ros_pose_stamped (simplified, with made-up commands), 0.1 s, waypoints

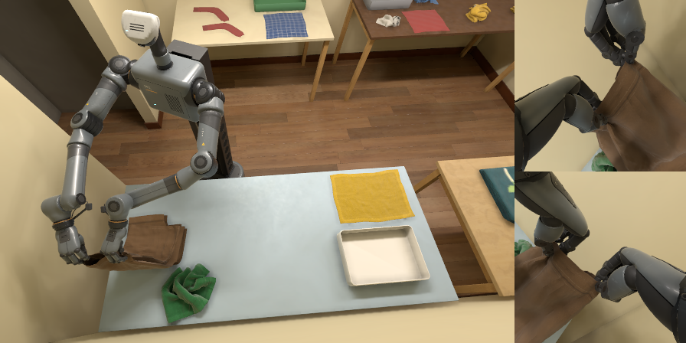R 828 13 340, 33 19 -92, 65 67 37, 0, tips 16 46 121, 24 54 124, 6 54 123, -13 49 121. L 778 116 310, 32 19 -93, -93 -12 -35, 1, tips 14 -35 124, 24 -51 125, 6 -55 127, -13 -48 121. Base. Camera 720 690 1329, -43 -18 -88, -37 93 0
right_pose: {position: {x: 0.8277, y: 0.0129, z: 0.3395}, orientation: {x: 0.377, y: 0.906, z: 0.154, w: 0.118}}
right_gripper: {position: 0.0000}
right_thumb: {thumb_x: 0.0161, thumb_y: 0.0457, thumb_z: 0.1206}
right_index: {index_x: 0.0241, index_y: 0.0538, index_z: 0.1239}
right_middle: {middle_x: 0.0056, middle_y: 0.0541, middle_z: 0.1233}
right_ring: {ring_x: -0.0127, ring_y: 0.0491, ring_z: 0.1209}
left_pose: {position: {x: 0.7785, y: 0.1162, z: 0.3101}, orientation: {x: -0.746, y: 0.639, z: -0.063, w: 0.179}}
left_gripper: {position: 0.0010}
left_thumb: {thumb_x: 0.0142, thumb_y: -0.0354, thumb_z: 0.1236}
left_index: {index_x: 0.0238, index_y: -0.0511, index_z: 0.1251}
left_middle: {middle_x: 0.0056, middle_y: -0.0546, middle_z: 0.1270}
left_ring: {ring_x: -0.0127, ring_y: -0.0483, ring_z: 0.1214}
base: {forward: 0.0000, left: 0.0000, turn_left: 0.000}

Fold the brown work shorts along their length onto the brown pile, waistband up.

right_pose: {position: {x: 0.8267, y: 0.0142, z: 0.3121}, orientation: {x: 0.378, y: 0.906, z: 0.150, w: 0.116}}
right_thumb: {thumb_x: 0.0212, thumb_y: 0.0686, thumb_z: 0.1083}
right_index: {index_x: 0.0223, index_y: 0.0368, index_z: 0.1160}
right_middle: {middle_x: 0.0056, middle_y: 0.0482, middle_z: 0.1204}
right_ring: {ring_x: -0.0128, ring_y: 0.0490, ring_z: 0.1209}
left_pose: {position: {x: 0.7772, y: 0.1169, z: 0.2831}, orientation: {x: -0.748, y: 0.637, z: -0.060, w: 0.176}}
left_gripper: {position: 0.0000}
left_thumb: {thumb_x: 0.0212, thumb_y: -0.0708, thumb_z: 0.1067}
left_index: {index_x: 0.0218, index_y: -0.0294, index_z: 0.1141}
left_middle: {middle_x: 0.0056, middle_y: -0.0401, middle_z: 0.1192}
left_ring: {ring_x: -0.0131, ring_y: -0.0479, ring_z: 0.1212}
